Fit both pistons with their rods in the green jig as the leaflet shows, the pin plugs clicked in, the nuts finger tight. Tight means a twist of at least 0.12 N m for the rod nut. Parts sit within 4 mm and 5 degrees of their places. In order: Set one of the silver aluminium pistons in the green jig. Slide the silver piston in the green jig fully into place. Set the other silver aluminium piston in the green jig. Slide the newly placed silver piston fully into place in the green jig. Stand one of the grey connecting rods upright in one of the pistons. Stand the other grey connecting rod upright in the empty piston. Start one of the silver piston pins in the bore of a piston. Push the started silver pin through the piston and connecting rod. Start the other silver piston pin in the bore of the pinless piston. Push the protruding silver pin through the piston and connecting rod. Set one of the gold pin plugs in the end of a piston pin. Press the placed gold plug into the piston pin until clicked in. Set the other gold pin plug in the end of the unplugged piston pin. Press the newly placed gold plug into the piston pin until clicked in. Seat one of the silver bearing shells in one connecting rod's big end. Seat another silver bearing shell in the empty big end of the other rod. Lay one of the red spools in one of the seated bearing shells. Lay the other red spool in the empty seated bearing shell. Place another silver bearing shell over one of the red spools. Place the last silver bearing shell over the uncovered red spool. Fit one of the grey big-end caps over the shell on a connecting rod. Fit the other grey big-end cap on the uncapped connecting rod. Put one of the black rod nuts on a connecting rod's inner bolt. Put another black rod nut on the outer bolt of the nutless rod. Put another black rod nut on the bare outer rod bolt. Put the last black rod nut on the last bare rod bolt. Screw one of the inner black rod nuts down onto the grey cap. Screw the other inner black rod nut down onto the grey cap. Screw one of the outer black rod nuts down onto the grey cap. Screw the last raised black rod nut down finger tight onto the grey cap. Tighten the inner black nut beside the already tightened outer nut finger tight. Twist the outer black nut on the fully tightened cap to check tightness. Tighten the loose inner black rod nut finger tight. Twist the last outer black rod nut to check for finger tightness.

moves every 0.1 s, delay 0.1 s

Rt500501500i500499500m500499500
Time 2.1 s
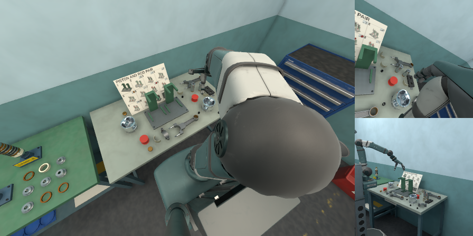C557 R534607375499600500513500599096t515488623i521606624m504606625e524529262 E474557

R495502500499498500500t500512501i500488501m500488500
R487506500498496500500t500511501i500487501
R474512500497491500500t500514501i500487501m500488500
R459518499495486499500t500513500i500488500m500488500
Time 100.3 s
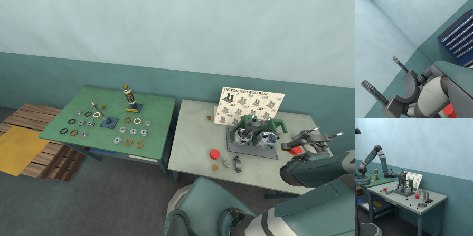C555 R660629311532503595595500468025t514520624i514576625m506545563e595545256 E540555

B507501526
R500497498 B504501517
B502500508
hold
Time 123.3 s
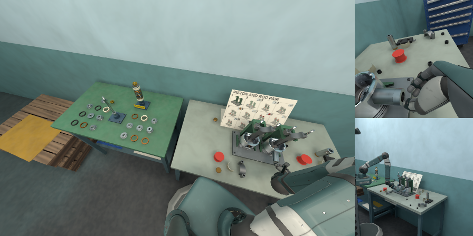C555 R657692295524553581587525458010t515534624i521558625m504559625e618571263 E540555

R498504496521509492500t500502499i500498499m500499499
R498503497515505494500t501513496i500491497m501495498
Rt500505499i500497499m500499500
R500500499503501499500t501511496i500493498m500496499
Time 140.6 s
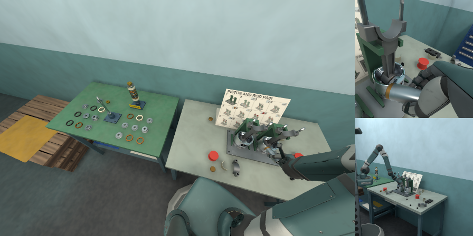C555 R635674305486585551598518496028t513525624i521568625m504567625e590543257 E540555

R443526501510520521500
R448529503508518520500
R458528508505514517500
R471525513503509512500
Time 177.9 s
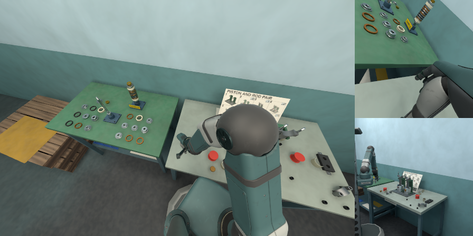C555 R507684327500600500461500592073t514487623i516605624m506544575e532548278 E540555

R501500500i499501500 B500500455
B500500442
R501500500 B500500433
B500500427
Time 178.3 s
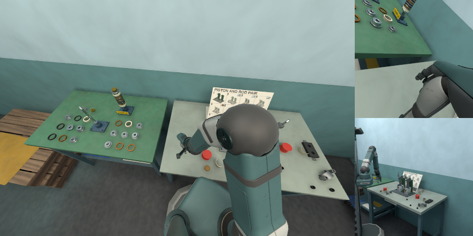C555 R507684327501600500461500592071t515488623i515604624m506544575e532548277 E540555

R501500500 B500500423
B500500423
B500500427
B500500434
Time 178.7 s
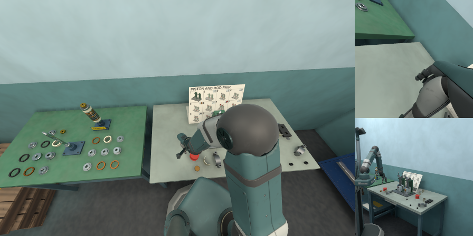C555 R507684327501600500461500592071t515488623i515604624m506544575e532548277 E540555

B500500444
B500500456
R500500500 B500500472
B500500487
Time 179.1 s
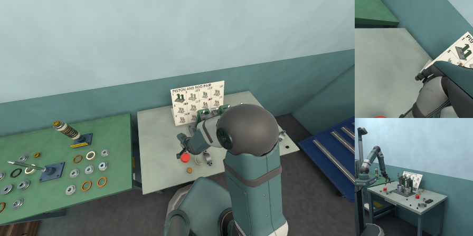C555 R507684327500600500461500592071t515488623i515604624m506544575e532548277 E540555

R499500499 B495500491
B486500484
R500499499 B475501469
B464501455
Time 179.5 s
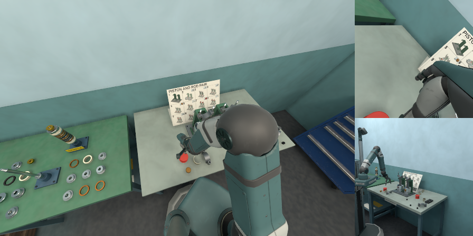C555 R507684327500600500461500592071t515488623i515604624m506544575e532548277 E540555

B455502443
R500500500 B447503433
B442504425
R501500500 B438504423
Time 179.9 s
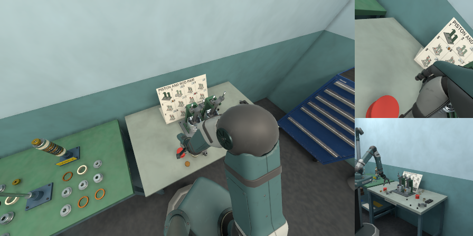C555 R507684327500600500461500592071t515488623i515604624m506544575e532548277 E540555

B437505422
B437505422
B440504425
B445504433
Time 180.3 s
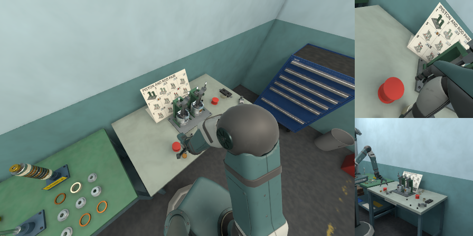C555 R507684327500600500461500592071t515488623i515604624m506544575e532548278 E540555

B453503441
B461502451
B471502465
R500500501 B481501477
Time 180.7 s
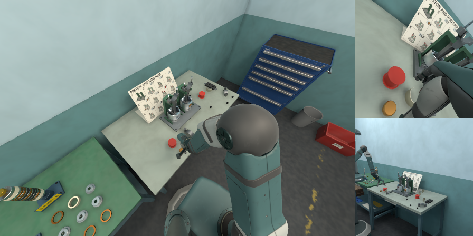C555 R508684327501600500461500592071t515488623i515604624m506544575e532548278 E540555

hold
R499500501
hold
R500500500
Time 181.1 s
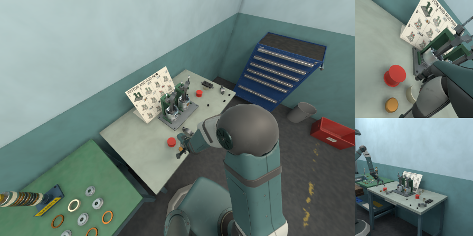C555 R507684327500600500461500592071t515488623i515604624m506544575e532548277 E540555

hold
hold
B500500500
hold
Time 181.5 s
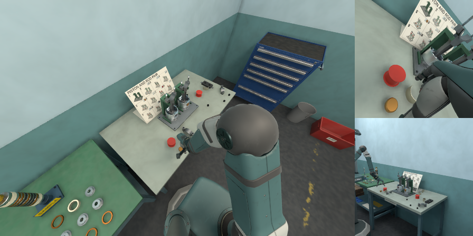C555 R507684327500600500461500592071t515488623i515604624m506544575e532548277 E540555

hold
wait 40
R500501500t500503501i500498501
R500507499t500515501i500487501
R501514498t500515501
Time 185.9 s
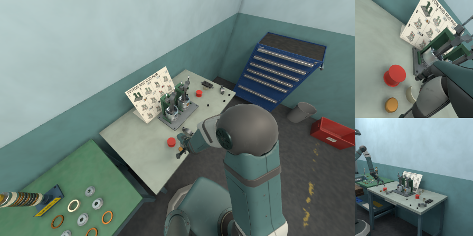C555 R507685327500600500461500592065t515492624i515599626m506544575e532548278 E540555

R501519498i500488496
R501518498t500507495i500490488
R501511498t501510488i501488482
R500504499t501511483i501491486
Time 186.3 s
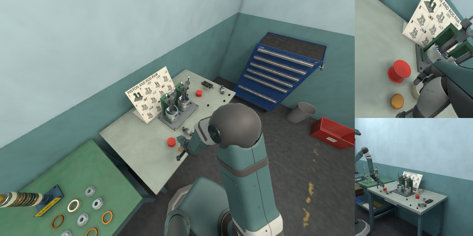C555 R507692326500600500461500592039t516508620i516581615m506544575e530553283 E540555

Rt500509486i500497493
Ri500499499
R500501500t499502499i500498499m500500499
R501507500t500501500i500499500
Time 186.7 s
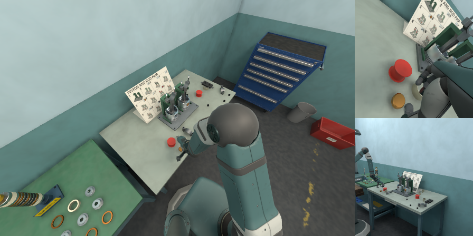C555 R507692326500600500461500592028t516517607i516577608m506544575e529553283 E540555

R501515501
R501523501t501500499
R501527501
R501525500
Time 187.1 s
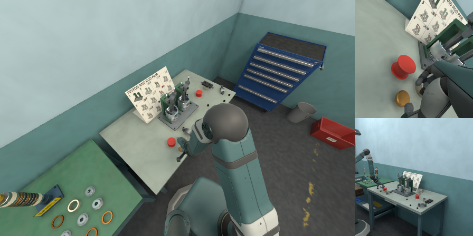C555 R508700326501600500461500592028t516517607i516576608m506544574e527561289 E540555

R501519500
R500510500
hold
hold
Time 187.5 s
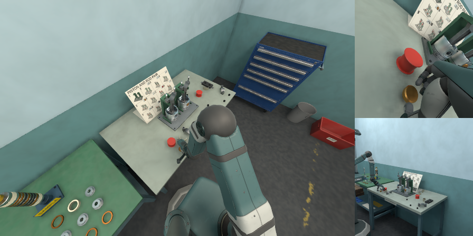C555 R508706327501600500461500592028t517517607i516576608m506544574e526565293 E540555

Rt500505500i501495500
hold
Ri500495500
Rt500503500i500495500
Ri500495500
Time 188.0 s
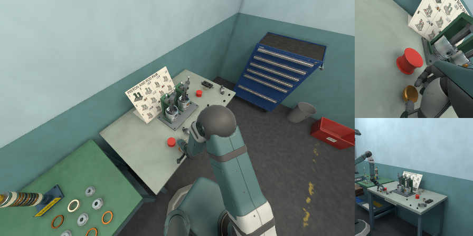C555 R508705327501600500461500592021t516522607i517571608m506544574e526565292 E540555

Ri500495500
Rt500496500i501495500
Rt500499500i500499500
Rt500502499i500498499m501500499
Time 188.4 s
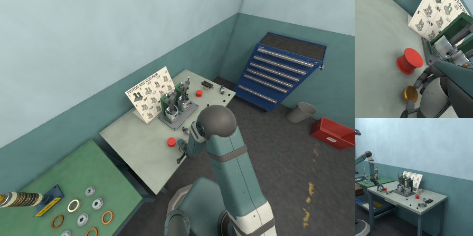C555 R508705327501600500461500592018t516521607i517566608m506544574e526565292 E540555

Rt500505499i500497499m501500497
Rt501506499
Ri501495498m500500497
Rt500505498i501493497m500500497
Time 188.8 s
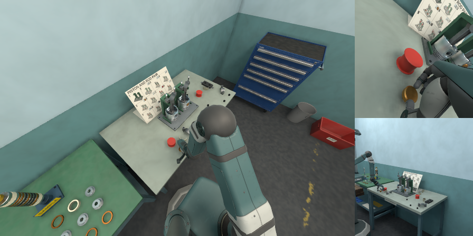C555 R508705327501600500461500592017t517523607i517567608m507544571e526565292 E540555

R500501500t500506498m500500497
Rm500500497
hold
Rm500500497
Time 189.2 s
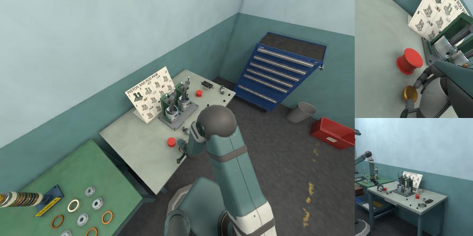C555 R508705327500600500461500592017t517524607i517567608m507544567e526565292 E540555

R501500500
R501492500m500500497
R501482501500501501500
R501470507500507505500
R501464514501514510500m500501499
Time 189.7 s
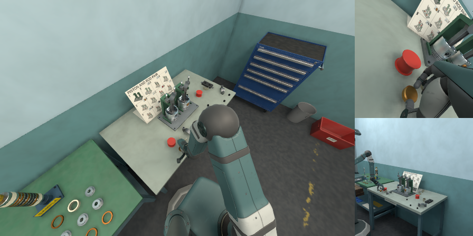C555 R508701327500600500462500593017t517524607i517567608m507544564e528560289 E540555

R502472526502525519500
R504484537503533527500
R505493544503537533500
R505495545504537537500
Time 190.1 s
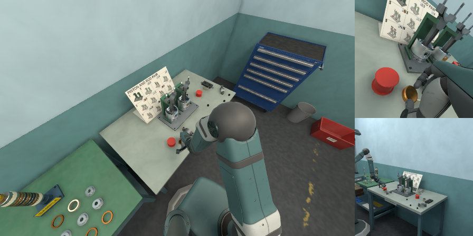C555 R507691339471596508500492600017t517524607i517567608m507545563e532559290 E540555

R505497545504535539500
R505499545505533541500
R504502546505530543500
R503504547505527545500
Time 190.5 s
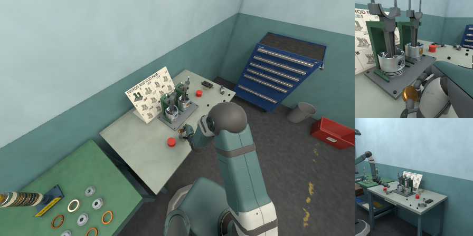C555 R507689358435567536549502587017t517524607i517567608m507545563e534571299 E540555

R503506546505524545500
R502507544504520544500
R500508540504515538500
R497510534503510530500
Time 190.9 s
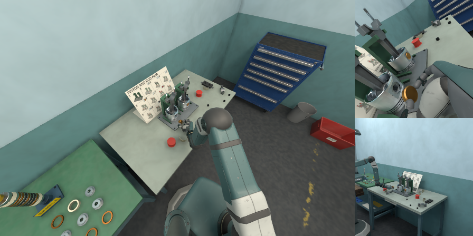C555 R507689378423519561564534569017t517524607i517567608m507545563e533588306 E540555

R493511524502505518500
R490511516501501508500
R493507508
hold
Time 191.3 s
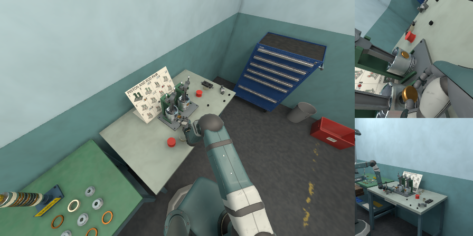C555 R503692387425500566558546567017t517524607i517567608m507545563e531598308 E540555

hold
hold
R499500502502499498500
R498500503505499496500
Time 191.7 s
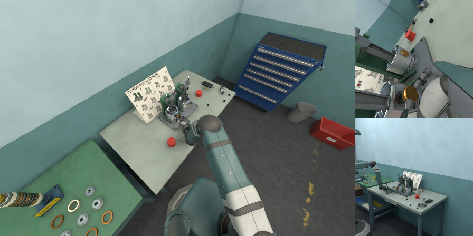C555 R503693388425500566559545567017t517524607i517567608m507545563e531598309 E540555

R498501503507498496500
R498500503507499496500
Rt499505497
hold
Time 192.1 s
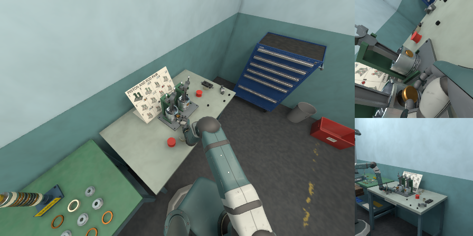C555 R502693389423499564559536572017t517524607i517567608m507545563e531602309 E540555

hold
R497500502500500501500t500510496i502488495m500500501
R494499504499499501500t501516493i503483491
R493499505499499501500t502517492i504481490
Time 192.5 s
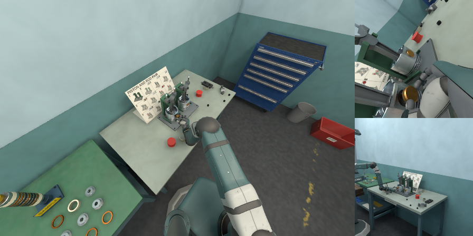C555 R501693390423498564559537572017t515524607i517567608m507545564e530602309 E540555

R494499505499499501500t502518492i504480490m500500499
R495500504
R494500505499500501500t503518492
R494499505500500502500
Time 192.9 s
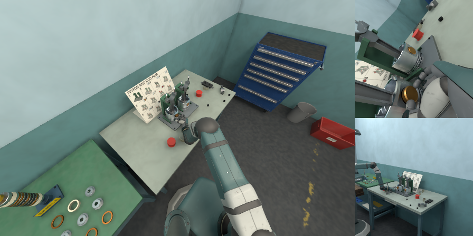C555 R499693391423498563558539572017t514524607i519567609m507545563e529602309 E540555

R494499505
R495499504500500501500
R496499504
hold
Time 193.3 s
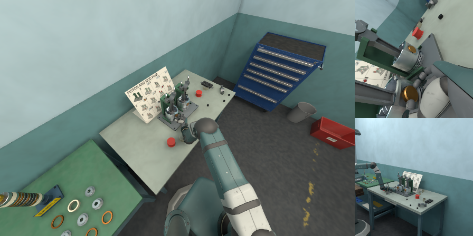C555 R498693392423497563557540572017t515524607i519568609m507545563e529603309 E540555

hold
R496499504
R496499503498500501500
R498499502495501503500
R499499501492502505500
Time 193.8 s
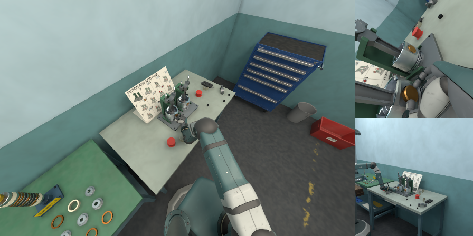C555 R498693392423497564557542571017t514524606i519568609m507545563e529602309 E540555

R500499500491502506500t505518493
R500499500493502504500t503509497i501489496
R500499500496501502500t500500499i500499500
Rt499498500i500502500
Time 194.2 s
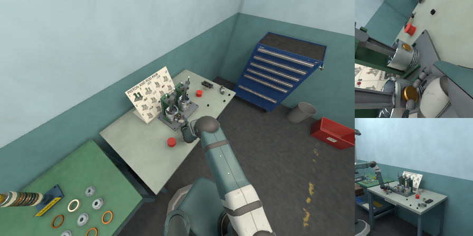C555 R499693392425499566555552565017t515524607i519568609m507545563e529598308 E540555

Rt499495501i500505500
Rt499495500i500505500
Rt500498500i500504500
Rt501500499i498503499m500499505
